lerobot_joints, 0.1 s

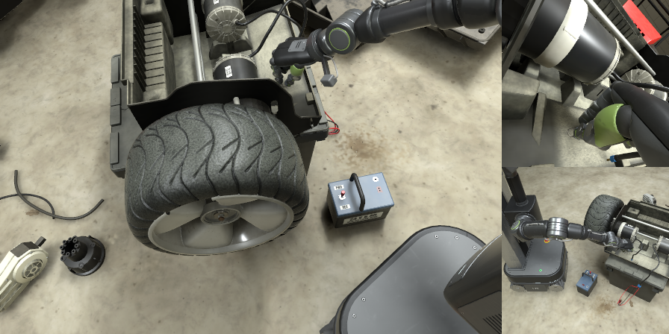R joints 119 24 26 77 -28 -12 -19, 641 -97 400, 10 5 -99, 89 44 11, 0, tips 16 40 113, 20 60 112, 7 50 70, -12 46 63, -26 44 58. Torso joints 268. Camera 172 295 1119, 42 -23 -88, -63 -77 -10
{"j1.pos": 119.2, "j2.pos": 23.8, "j3.pos": 26.1, "j4.pos": 76.9, "j5.pos": -28.4, "j6.pos": -11.7, "j7.pos": -18.6, "grip.pos": 0, "thumb_x.pos": 16.2, "thumb_y.pos": 40.3, "thumb_z.pos": 113.0, "index_x.pos": 19.6, "index_y.pos": 59.5, "index_z.pos": 111.6, "middle_x.pos": 6.6, "middle_y.pos": 50.0, "middle_z.pos": 70.4, "ring_x.pos": -12.1, "ring_y.pos": 45.8, "ring_z.pos": 63.4, "little_x.pos": -25.7, "little_y.pos": 43.8, "little_z.pos": 57.8, "t1.pos": 268.0}

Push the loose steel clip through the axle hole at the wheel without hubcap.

{"j1.pos": 122.1, "j2.pos": 23.0, "j3.pos": 21.9, "j4.pos": 82.0, "j5.pos": -26.8, "j6.pos": -3.7, "j7.pos": -14.4, "grip.pos": 1, "thumb_x.pos": 16.0, "thumb_y.pos": 40.1, "thumb_z.pos": 113.1, "index_x.pos": 19.0, "index_y.pos": 61.5, "index_z.pos": 112.4, "middle_x.pos": 6.6, "middle_y.pos": 50.0, "middle_z.pos": 70.5, "ring_x.pos": -12.2, "ring_y.pos": 45.7, "ring_z.pos": 63.5, "little_x.pos": -25.6, "little_y.pos": 43.6, "little_z.pos": 57.5, "t1.pos": 268.0}
